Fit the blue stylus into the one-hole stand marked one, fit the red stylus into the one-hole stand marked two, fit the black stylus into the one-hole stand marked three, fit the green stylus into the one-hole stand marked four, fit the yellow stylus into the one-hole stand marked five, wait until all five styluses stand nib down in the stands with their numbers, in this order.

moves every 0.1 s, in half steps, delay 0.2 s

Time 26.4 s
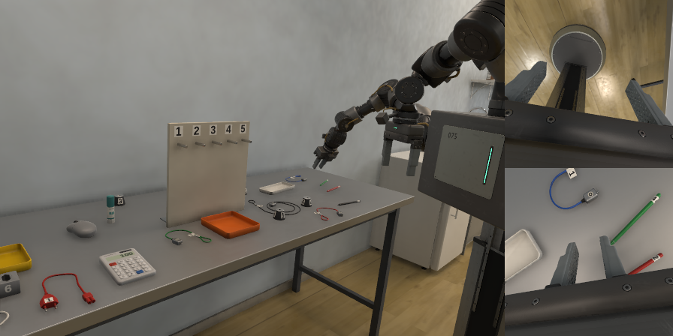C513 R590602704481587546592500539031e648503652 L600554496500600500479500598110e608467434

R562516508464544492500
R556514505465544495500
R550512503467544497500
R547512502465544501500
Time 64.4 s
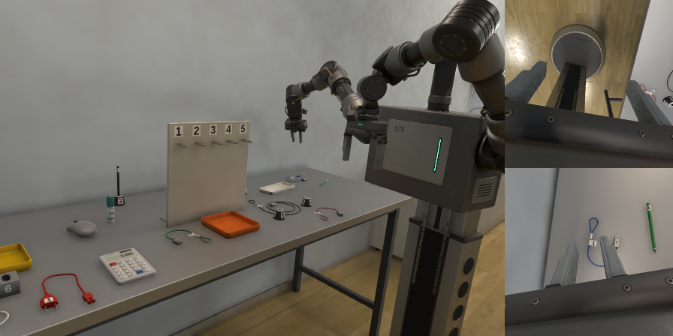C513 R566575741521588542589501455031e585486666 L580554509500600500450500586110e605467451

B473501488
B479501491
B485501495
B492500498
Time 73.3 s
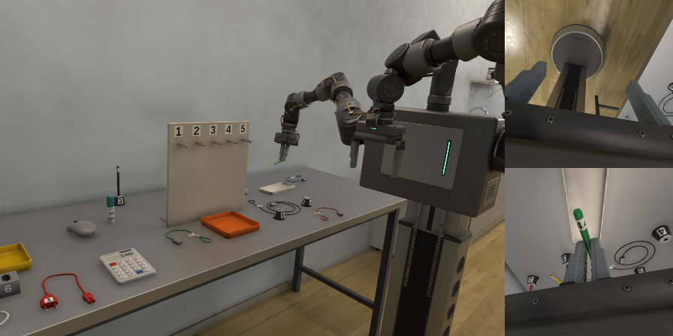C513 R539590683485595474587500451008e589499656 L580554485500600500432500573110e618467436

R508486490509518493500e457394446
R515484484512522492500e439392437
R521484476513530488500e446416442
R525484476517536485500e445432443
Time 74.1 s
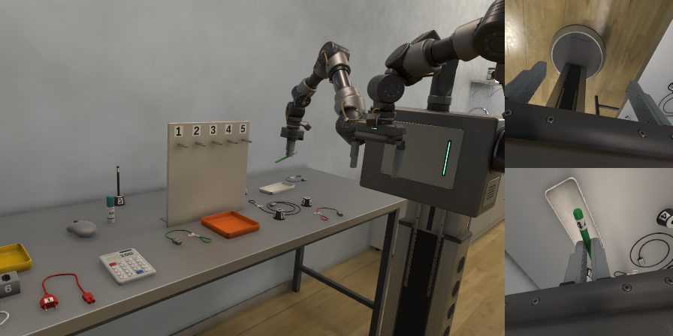C513 R547583674500600500555500417008e574467634 L580554485500600500432500573110e618467436

R526498467513542467500
R527500466512542466500
R527500466508542464500
R529502466504544463500
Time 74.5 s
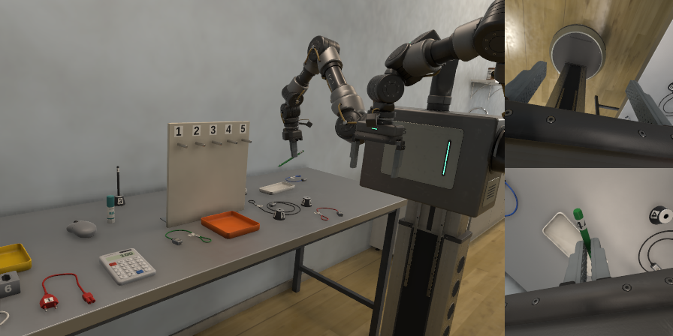C513 R552582667525597507526500403008e561465628 L580554485500600500432500573110e618467436

R526502467502544462500
R524502467500542463500
R522500466498540462500
R522500466494540461500
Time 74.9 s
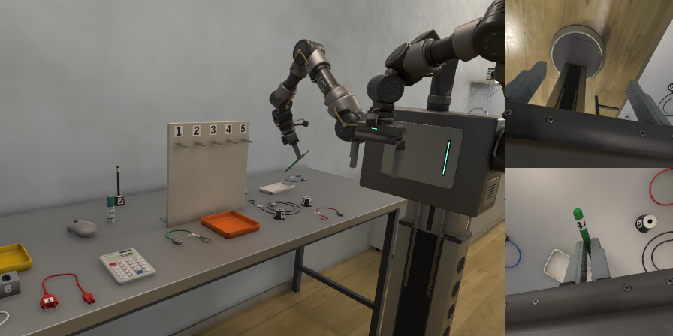C513 R558583659552586496493500400008e547471627 L580554485500600500432500573110e618467436

R518502466490540461500
R516504466487540462500
R516504470485540464500
R516502472482538465500
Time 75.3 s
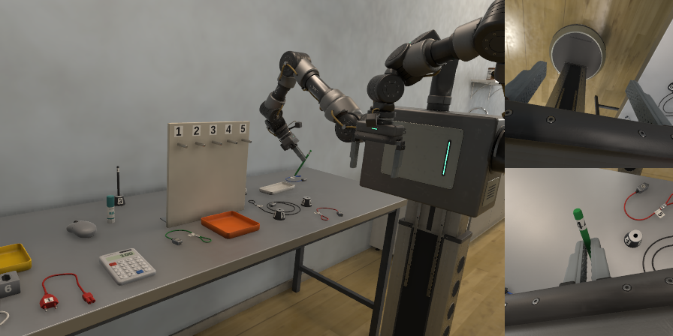C513 R562583653568569476467500406008e538480628 L580554485500600500432500573110e618467436

R512502477482536469500
R508504480482532471500
R506504485483524478500
R504502491487516484500 L500500500
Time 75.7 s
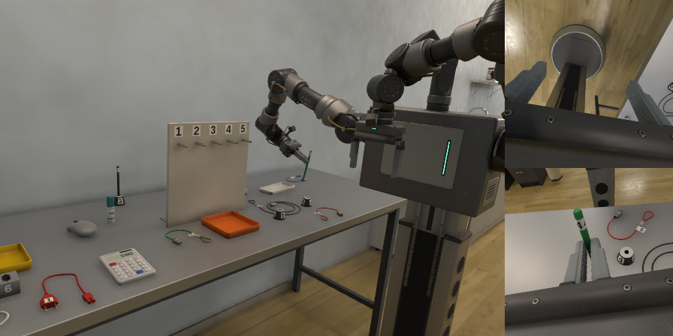C513 R564583647572546448442500419008e527497632 L580554485500600500432500573110e618467436

R502500494493510491500
hold
hold
hold
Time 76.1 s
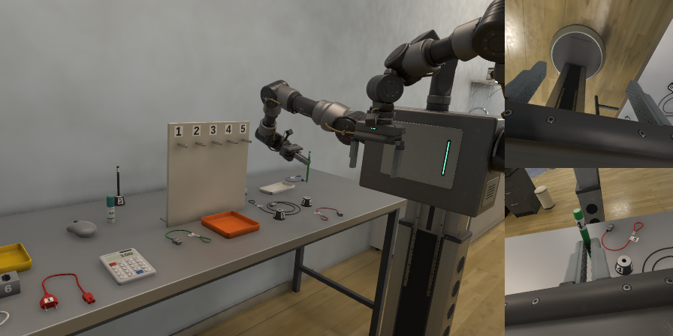C513 R565584645570534437433501426008e521511632 L579554485500600500432500573110e618467436

hold
R499500482
R497500464
R497502443497500501500
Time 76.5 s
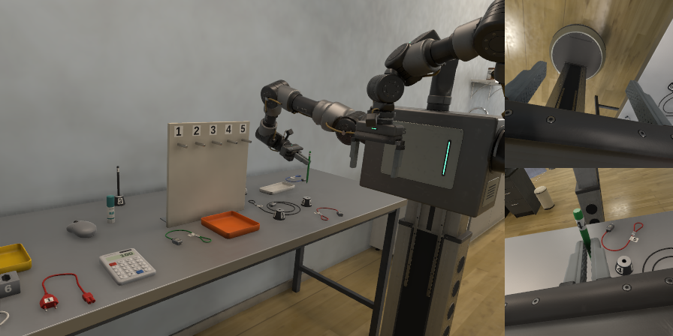C513 R565584645570534437433501426008e521511632 L580554485500600500432500573110e618467436

R497508428
R495516431
R496526447
R498530469
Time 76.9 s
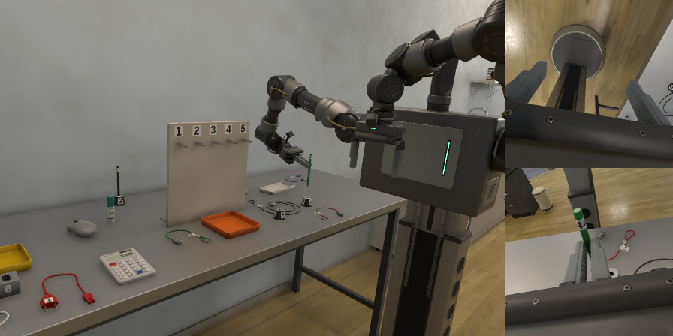C513 R564585632570534437433500426008e527503634 L580554485500600500432500573110e618467436

R498530488
R499526497
R499524497
R500522500
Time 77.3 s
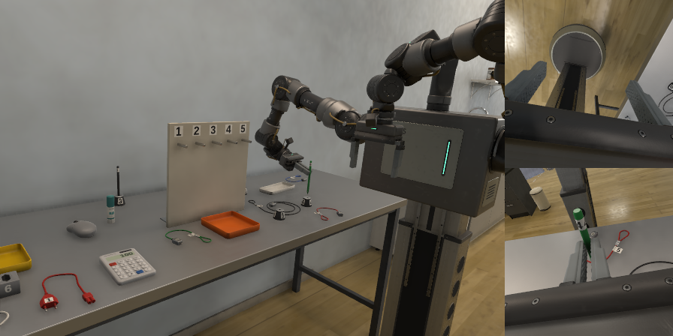C513 R563592626570534437433500426008e532504639 L580554485500600500432500573110e618467436

R500524500502500501500
R500524500
R500524500
R500522500
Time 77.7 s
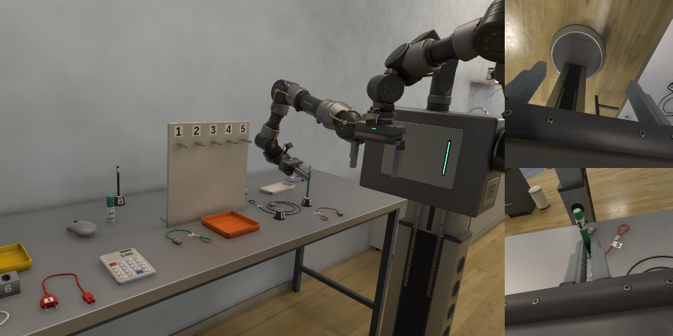C513 R563598626570534437433500426008e532510641 L580554485500600500432500573110e618467436

R500518500
R502512501
R502508501
hold
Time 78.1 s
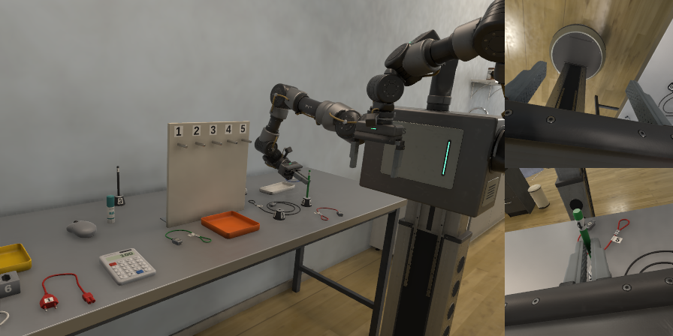C513 R563601626570534437433500426008e532513641 L580554485500600500432500573110e618467436

hold
hold
R499500502
hold
hold
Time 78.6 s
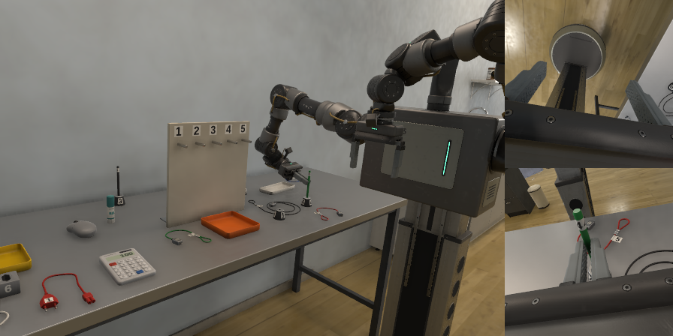C513 R563602626570534437433500426008e531514641 L580554485500600500432500573110e618467436

hold
R500500500
hold
hold
hold
R500500500500500500523
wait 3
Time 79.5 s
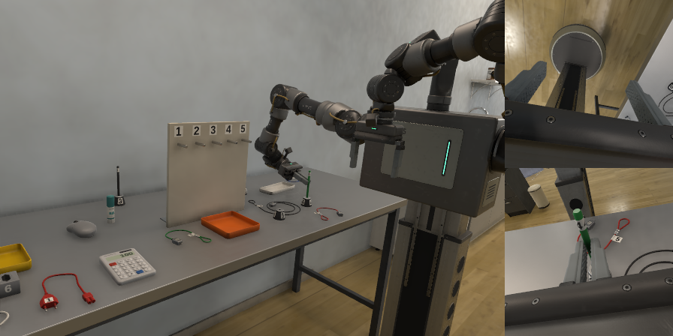C513 R563602626570534437433500426008e532513641 L580554485500600500432500573110e618467436

hold
hold
hold
R496496505
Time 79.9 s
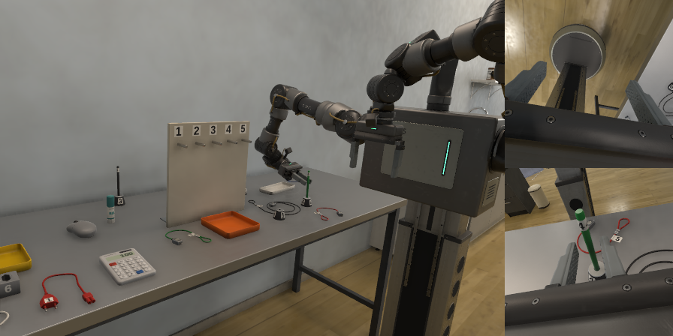C513 R563602626570534437433500426031e531513641 L580554485500600500432500573110e618467436

R488492513
R480486518
R473478524502498501500
R465470527505494504500
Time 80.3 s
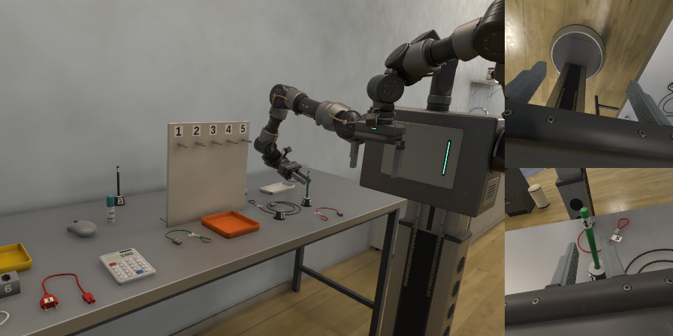C513 R562601627570534437433500426031e530513641 L580554485500600500432500573110e618467436

R460462525507488509500
R449456520512478518500
R436456515517468526500
R423464508520462532500
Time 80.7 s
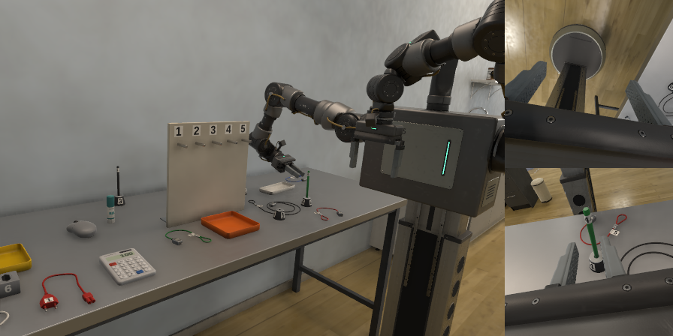C513 R554595633571539441437500423031e525510635 L579554485500600500432500573110e618467436

R414474504517458533500
R408482504515458532500
R402490502512458535500
R400496501507458535500e493462463
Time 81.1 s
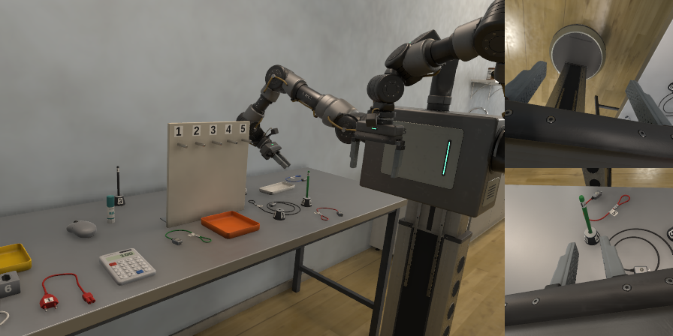C513 R538587635572561468460499408031e524494626 L580554485500600500432500573110e618467436

R401498499505458535500
R399500498503456536500
R398504497498456536500
R399508498495456535500
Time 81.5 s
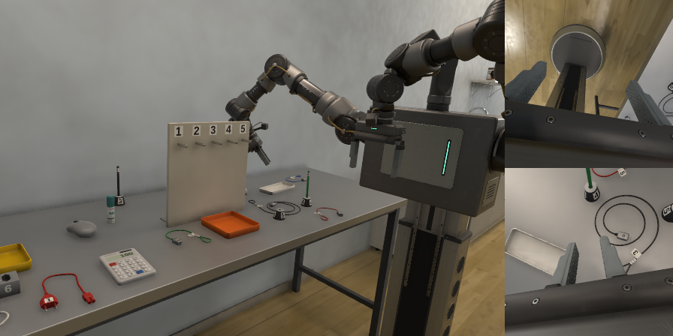C513 R516585636560580495492500400031e522486618 L580554485500600500432500573110e618467436

R400512496493456534500
R402514497491454533500
R405516496489454532500
R408518493485454531500
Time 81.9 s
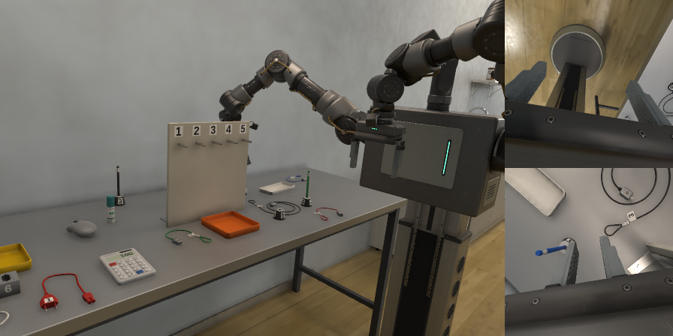C513 R494587635537593509525499403031e521484615 L580554485500600500432500573110e618467436

R412522493484454530500
R418526495481454527500
R422530495479454526500e495534522
R431536496478454523500
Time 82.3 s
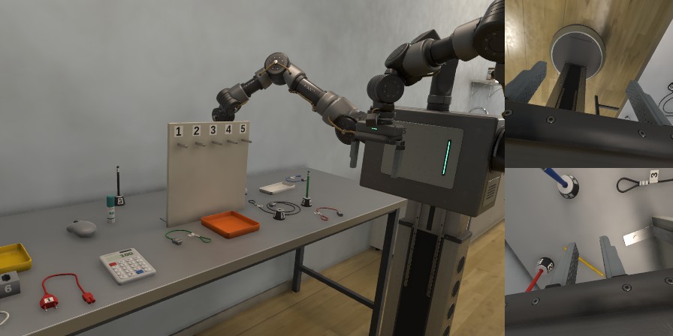C513 R474590634512599508557500418031e521487617 L580554485500600500432500573110e618467436

R440542493477452519500
R455546495476456516500
R470550499478460513500
R485546500484468508500
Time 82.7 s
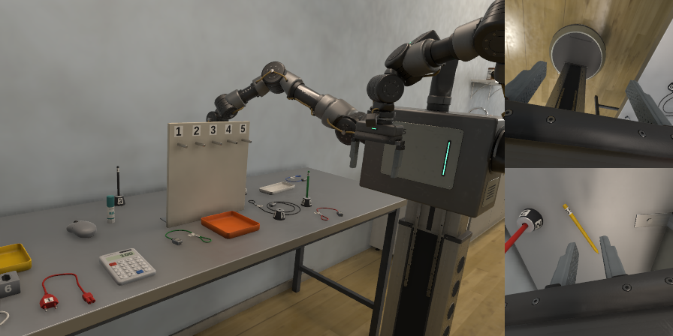C513 R456599632494599490585500447031e518499623 L580554485500600500432500573110e618467436

R494538500489478506500
R497522497494488504500
R501508498497494501500
hold
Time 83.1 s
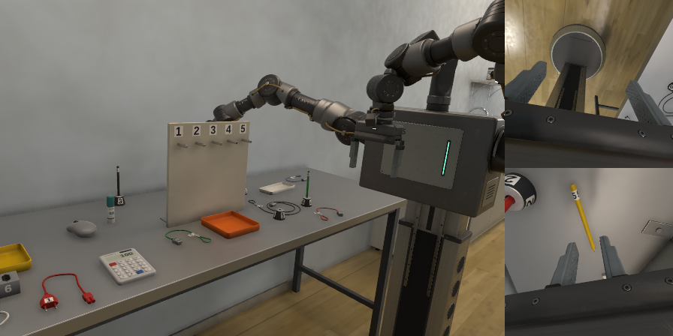C513 R453608632492597478594500466031e517509626 L579554485500600500432500573110e618467436

hold
R500502500
R497516497
R492532493
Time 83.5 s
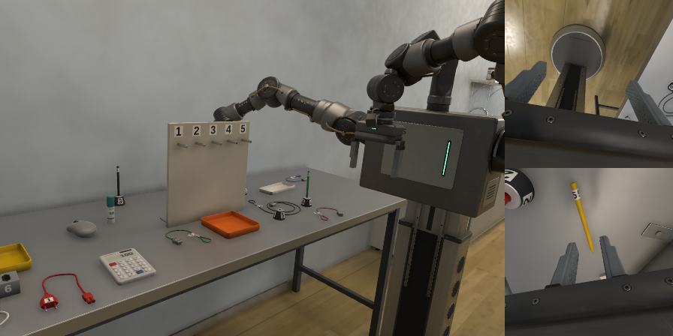C513 R453608631492597477595500467031e517509626 L580554485500600500432500573110e618467436

R490548492
R492558493
R497556497
R498544499
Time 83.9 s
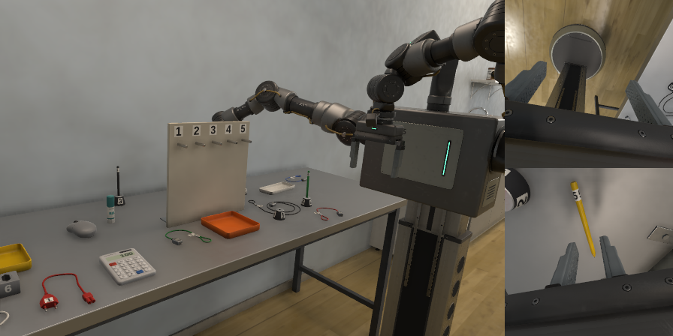C513 R452615630492597477595500467031e514514625 L580554485500600500432500573110e618467436

R500530500
R502520501
R500510500
hold
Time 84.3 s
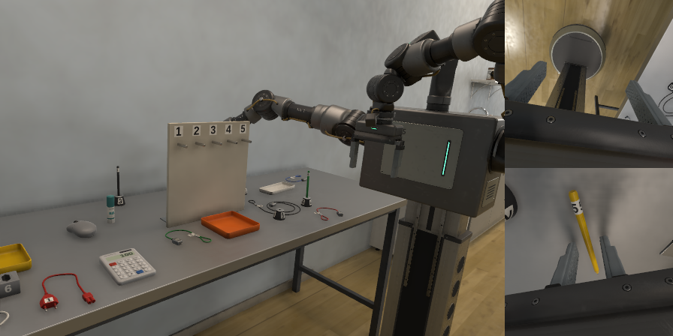C513 R451625630492597477595500467031e512523625 L580554485500600500432500573110e618467436

hold
R501498498500502500469
hold
hold
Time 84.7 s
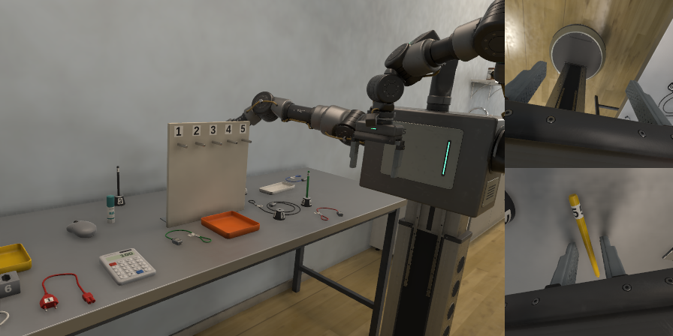C513 R451626630492597477595500467031e512524625 L580554485500600500432500573110e618467436

R500500500
hold
hold
hold
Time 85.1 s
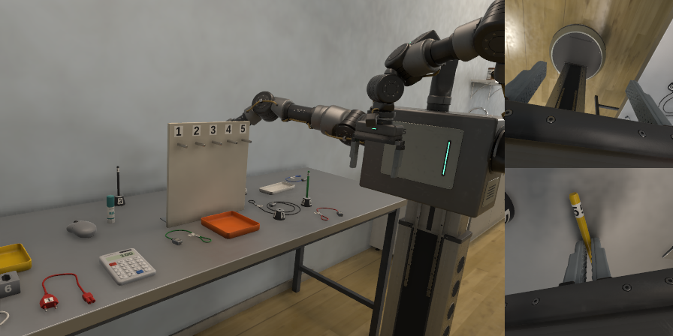C513 R451626630492597477594500466008e512524625 L580554485500600500432500573110e618467436

hold
R500484500
R500466500
R501446498500498500500
R504434500500496500500
